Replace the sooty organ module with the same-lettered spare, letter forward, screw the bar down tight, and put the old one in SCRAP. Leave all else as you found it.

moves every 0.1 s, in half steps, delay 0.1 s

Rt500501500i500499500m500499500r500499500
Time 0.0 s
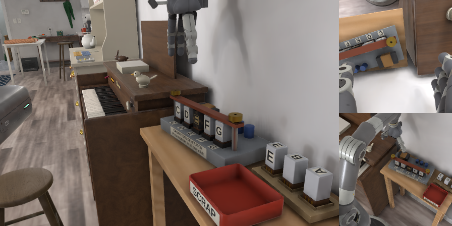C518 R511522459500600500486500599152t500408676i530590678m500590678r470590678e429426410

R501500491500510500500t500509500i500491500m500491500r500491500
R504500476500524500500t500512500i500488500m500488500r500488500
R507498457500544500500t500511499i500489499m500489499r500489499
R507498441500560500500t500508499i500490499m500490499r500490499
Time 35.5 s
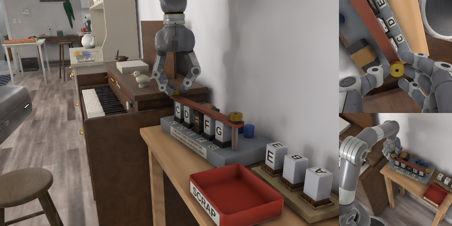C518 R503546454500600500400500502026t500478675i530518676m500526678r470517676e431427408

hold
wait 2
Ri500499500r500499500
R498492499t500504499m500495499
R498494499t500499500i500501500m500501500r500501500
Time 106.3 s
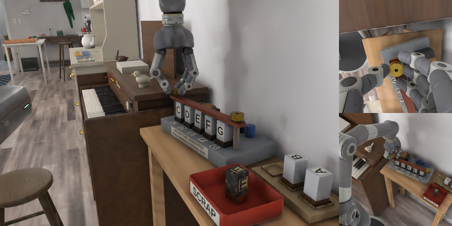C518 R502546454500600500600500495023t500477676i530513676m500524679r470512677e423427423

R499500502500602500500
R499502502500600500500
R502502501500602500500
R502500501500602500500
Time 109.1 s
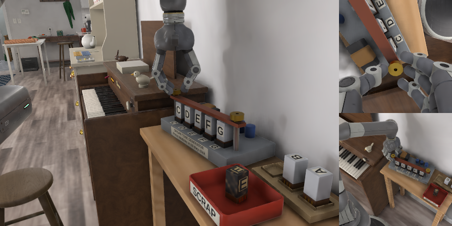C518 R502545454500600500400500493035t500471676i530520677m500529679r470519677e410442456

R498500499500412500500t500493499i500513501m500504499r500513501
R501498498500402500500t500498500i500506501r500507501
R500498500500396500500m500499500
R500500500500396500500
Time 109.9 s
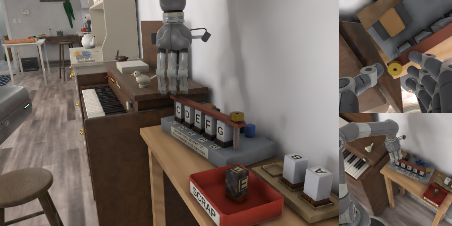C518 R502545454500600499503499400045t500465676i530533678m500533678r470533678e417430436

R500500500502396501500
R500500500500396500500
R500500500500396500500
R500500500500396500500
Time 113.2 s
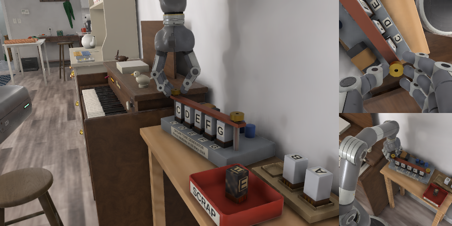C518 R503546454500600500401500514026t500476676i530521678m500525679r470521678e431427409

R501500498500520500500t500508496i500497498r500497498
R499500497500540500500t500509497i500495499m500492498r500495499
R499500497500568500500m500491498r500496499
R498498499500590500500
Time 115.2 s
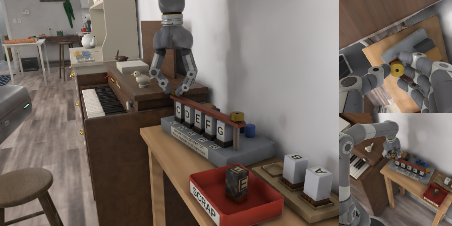C518 R502547454500600500594500466023t500479675i530516676m500525679r470515676e421428428

R502502501500602500500
R502502501500600500500e487510535
R503500499500600500500
R503500499500602500500
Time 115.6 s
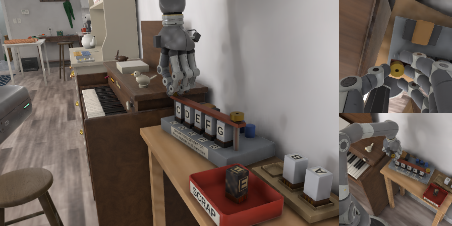C518 R502547455500600500544500410023t500479675i530516676m500525679r470515676e418430435

R503500499500602500500
R503502499500602500500
R503502499500602500500
R501500498500602500500
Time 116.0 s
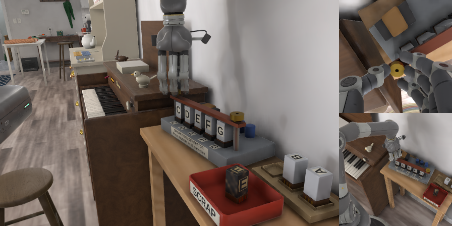C518 R503547455500600500467500406023t500479675i530516676m500525679r470515676e416433442

R502500497500600500500
R502502497500600500500
R501502498500600500500
R499500497500598500500
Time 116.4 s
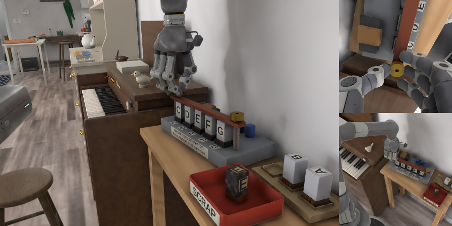C518 R503547454500600500410500456023t500479675i530516676m500525679r470515676e413438451

R499500497500586500500
R499500497500568500500
R501500498499538502500
R500500500499512502500t500509497i500499500m500488497r500499500
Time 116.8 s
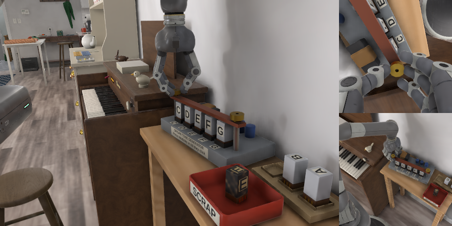C518 R503547454500600500401500514023t500479675i530516676m500525679r470515676e411444458

R500500500500502500500
hold
Rt500507498m500491498
Rt500502499m500497499
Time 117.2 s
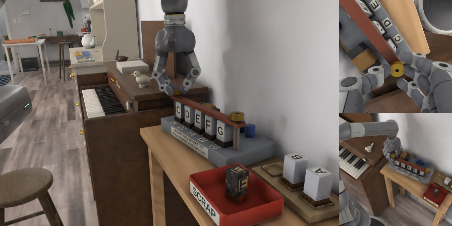C518 R503547454500600500401500516024t500479675i530515676m500526679r470514676e411444458

R498498499t500499500i500501500m500501500r500501500e497504505
Rt500498500i500503500m500502500r500503500e493508510
R496498500500498500500t500497500i500505500m500503500r500505500e492508512
R496496500500486500500t500496500i500505500m500504500r500505500e492506509
R497496501500470500500t500488500i500514501m500509499r500514501
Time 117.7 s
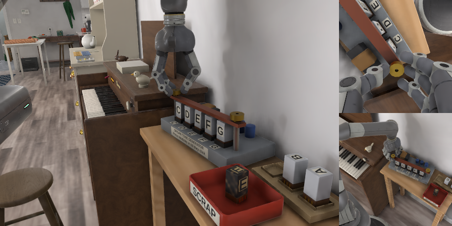C518 R503546454500600500401500514030t500475676i530518676m500528679r470518676e409445460

R497498501500450500500t500487499i500513501m500506499r500514501
R498498499500430500500t500490500i500511501m500503499e508464458
R499498497500412500500t500496500r500506501
R501498498500402500500t500500501i500503501m500499500
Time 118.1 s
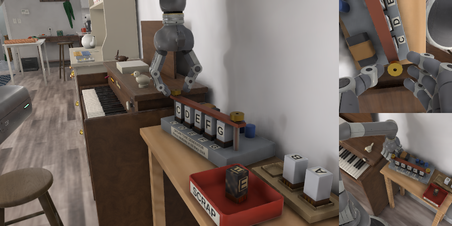C518 R502546454500600500405500470047t500464675i530531677m500534678r470531677e411439452

R500498500500398500500
R500498500500396500500t500501500
R500500500500396500500
R500500500500396500500
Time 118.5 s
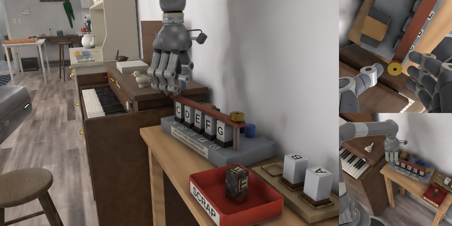C518 R502546454500600500455500411046t500464676i530533678m500533678r470533678e415433442

R500500500500396500500
R500500500502396501500
R501500498502396501500
R501498498500398500500
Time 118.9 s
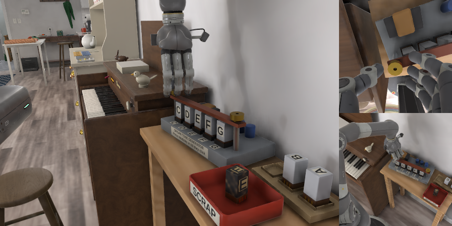C518 R502546454500600500533500406045t500465676i530533678m500533678r470533678e418430434

R500498500500398500500
R500500500500396500500
R502500501500396500500
R500500500500396500500
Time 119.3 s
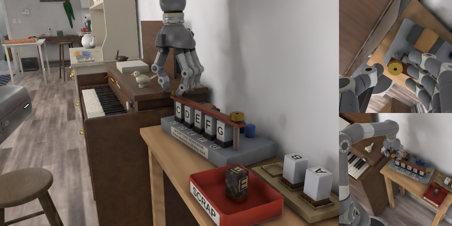C518 R503546454500600500591500458045t500465676i530533678m500533678r470533678e421428427

R500500500502396501500
R500500500502396501500
R500500500500396500500e507498485
R499500502500396500500
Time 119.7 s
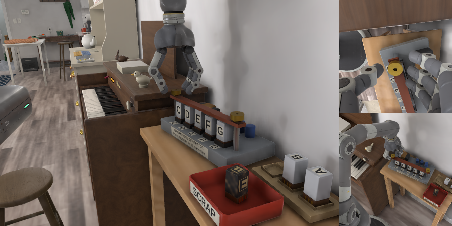C518 R503546454500600500593500536045t500465676i530533678m500533678r470533678e423427423

R499500502500398500500
R501500498500398500500
R499500497500396500500
R500500500500396500500
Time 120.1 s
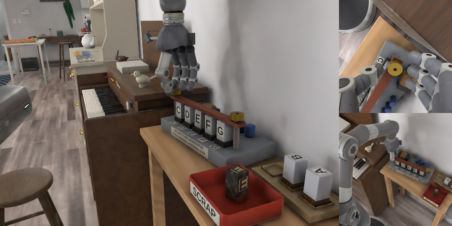C518 R503546454500600500539500592045t500465676i530533678m500533678r470533678e425427418

R499500502500396500500
R500500500500396500500
R498500499500396500500
R498500499500396500500
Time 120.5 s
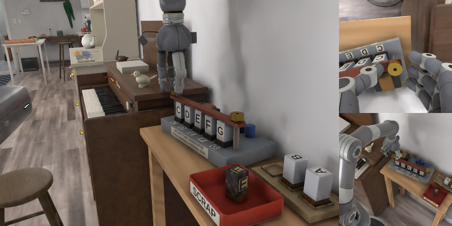C518 R502546454500600500461500592045t500465676i530533678m500533678r470533678e427426414

R500500500500396500500
R500500500500398500500e507502490
R500502500500412500500
R498504499500432500500
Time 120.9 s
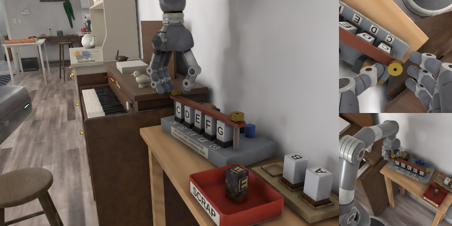C518 R502546454500600500408500538045t500465676i530533678m500533678r470533678e429427411

R499502497500460500500
hold
R499500502
hold
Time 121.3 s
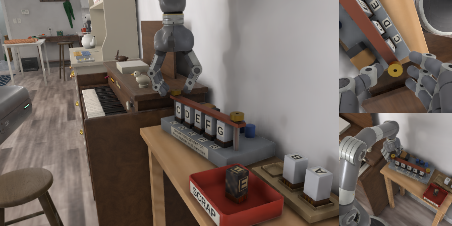C518 R502546454500600500401500514045t500465676i530533678m500533678r470533678e430427410

Rt500504500i500496500m500496500r500496500
R504502500t500512500i500488500m500488500r500488500
R507504500i500488500m500488500r500488500
Rt500512500i500488500m500488500r500489500
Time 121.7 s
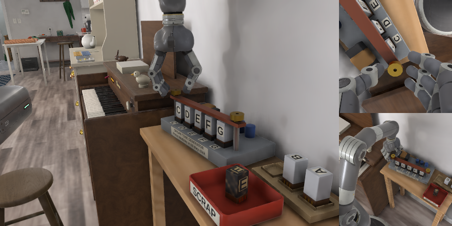C518 R503547454500600500401500514033t500470676i530527678m500527678r470526678e430427410

Rt500501500i500499500m500499500r500500499
Rt500502499i500501499m500498499r500501499
R503500499500504500500t500506497i500500499m500496498r500500499
R501500498500520500500t500508496i500497498m500494498r500497499
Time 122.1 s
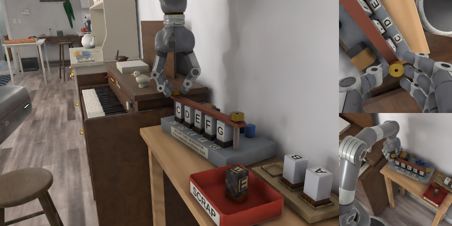C518 R503547454500600500401500515026t500476676i530522678m500525679r470522677e431427410

R501500498500540500500t500510497i500495499m500491498r500494499
R499500497500568500500t500508498
R499498497500590500500
R498500499498600499500t500508498i500498500m500489498r500498500
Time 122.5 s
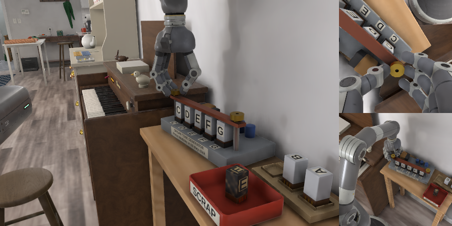C518 R503547454500600500415500552024t500478675i530517677m500525679r470517676e429427412

R497500498498602499500i500498500m500489497r500498500
R497500498500602500500i500498500
R498500499500602500500t500509497i500498500m500488497
R497500501500602500500r500499500
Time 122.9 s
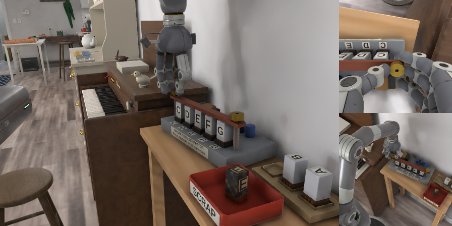C518 R503547453500600500476500597023t500478675i530515677m500525679r470515676e427427416

R497500501500602500500t500509497r500499500e486498525
R497500501500600500500
R496500502500600500500
R496500502500602500500
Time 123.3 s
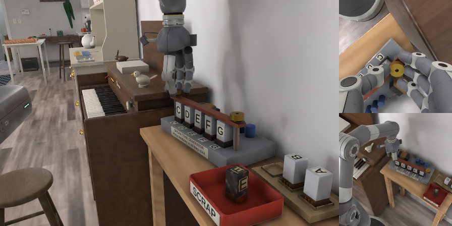C518 R502547453500600500551500586023t500478675i530514677m500525679r470514676e424427420

R498500503500602500500
R498500503499602502500
R499500502499602502500
R501502503500602500500
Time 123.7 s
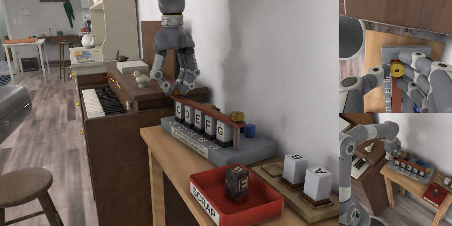C518 R502547454500600500597500524023t500479675i530514677m500525679r470514676e422427425

R501500503500600500500
R501500503500600500500e487508532
R501502503500602500500
R501500503500602500500
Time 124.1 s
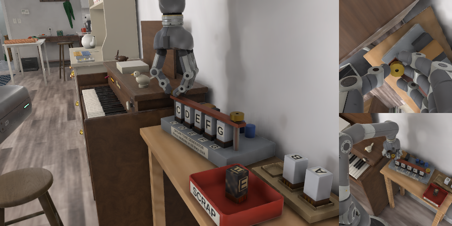C518 R502547454500600500586500449023t500479675i530514677m500525679r470514676e419429431

R503500502500602500500
R503502502500602500500i500499500m500487496r500499500
R502502501500600500500
R503500499500600500500
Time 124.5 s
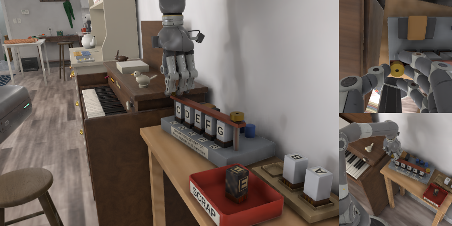C518 R502547455500600500525500403023t500479675i530514677m500525679r470514676e417431437

R503500499500602500500
R503502499500602500500
R503502499500600500500e488526545
R503502499500600500500
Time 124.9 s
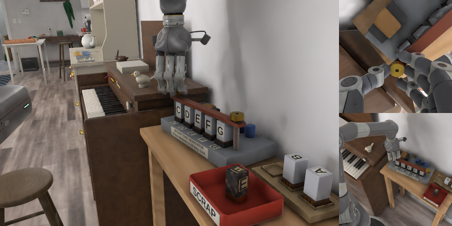C518 R503547455500600500449500414023t500479675i530514677m500525679r470513676e414435446

R502500497500602500500
R502500497500602500500
R502502497500598500500
R499500497500586500500
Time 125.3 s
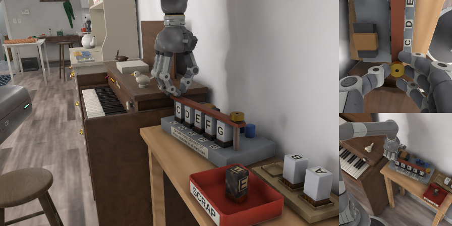C518 R503547454500600500403500474023t500479675i530514677m500525679r470513676e411442456

R499500497500568500500
R501500498500538500500
R500500500500512500500
hold
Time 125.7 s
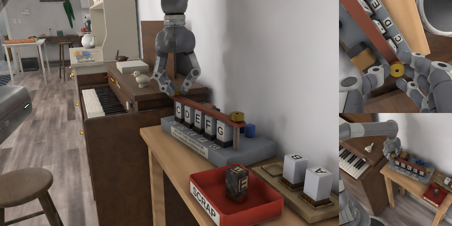C518 R503547454500600500401500515023t500479675i530514677m500525679r470513676e410446460

hold
Rt500505499m500493498
R500498500t500501500m500499500
R498498499t500498500i500502500m500501500r500502500
R496498500500498500500t500497500i500503500m500503500r500503500
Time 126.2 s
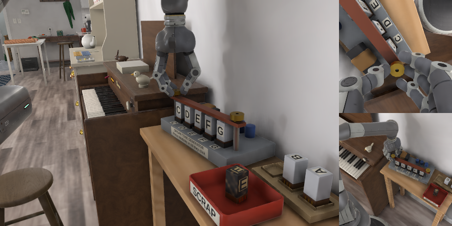C518 R503547454500600500401500516025t500478676i530514677m500526679r470513676e410446460

R496496500500486500500t500496499i500505500m500504499r500505500
R496496500500470500500t500492500i500512501m500507500r500512501
R497496501500448500500t500487499i500516501m500508499r500516501
R498498499500428500500t500489500m500504499r500514501
